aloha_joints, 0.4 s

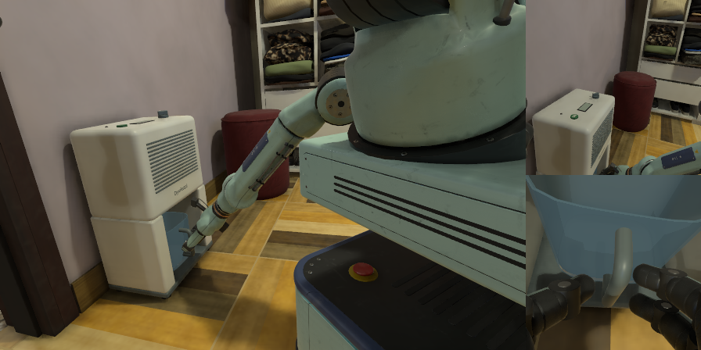R joints -38 118 -30 34 162 4 -66, 715 305 115, 58 42 -70, 67 -73 12, 33, tips 0 -29 177, 15 27 178, -15 26 178. L joints 82 6 0 126 30 115 -92, 356 498 712, 88 -48 -7, -46 -87 16, 152, tips 0 92 177, 15 -91 178, -15 -91 178. Torso joints 76. Camera -120 468 579, 84 -44 -30, -48 -87 -7
[1.435, 0.107, 0.007, 2.207, 0.529, 2.001, -1.609, 1.00, 0.000, 0.092, 0.177, 0.015, -0.091, 0.178, -0.015, -0.091, 0.178, -0.672, 2.058, -0.527, 0.600, 2.825, 0.078, -1.149, 0.22, 0.000, -0.029, 0.177, 0.015, 0.027, 0.178, -0.015, 0.026, 0.178, 0.076]

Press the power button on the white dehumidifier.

[1.435, 0.105, 0.007, 2.207, 0.528, 2.003, -1.608, 1.00, 0.000, 0.092, 0.177, 0.015, -0.091, 0.178, -0.015, -0.091, 0.178, -0.852, 1.968, -0.675, 0.957, 2.762, 0.320, -0.986, 0.21, 0.000, -0.027, 0.176, 0.015, 0.026, 0.178, -0.015, 0.026, 0.179, 0.075]
